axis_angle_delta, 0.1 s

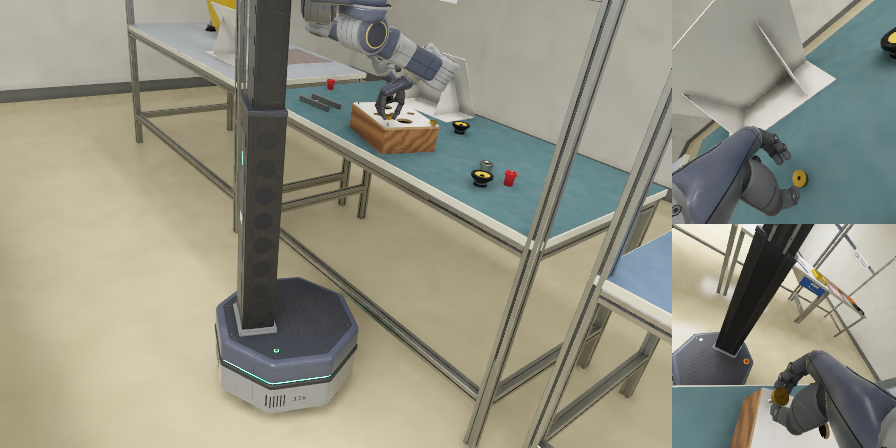R 349 155 956, 0 0 -100, -98 18 0, 19, tips 16 29 124, 24 62 126, 7 63 125, -10 43 56, -22 41 51. L 543 595 876, 0 0 -100, -91 -42 0, 38, tips 15 -20 125, 24 -73 126, 6 -73 125, -10 -40 66, -21 -39 59. Base. Camera -399 -1528 1502, 30 83 -48, 95 -28 10

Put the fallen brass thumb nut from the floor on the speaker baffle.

right position: 0.1 -0.1 -0.2; gripper: 0.3; thumb: 0.2 1.3 -0.4; index: -0.2 -0.9 -0.4; middle: 0.0 -0.4 -0.2; ring: 0.0 0.0 0.0; little: 0.1 -0.1 0.1
left position: 0.0 0.0 0.0; gripper: 3.8; thumb: 0.0 0.1 0.0; index: 0.0 0.0 0.0; middle: 0.0 0.0 0.0; ring: 0.0 -0.1 -0.1; little: 0.0 0.0 0.0
base: 0.0 0.0 0.0
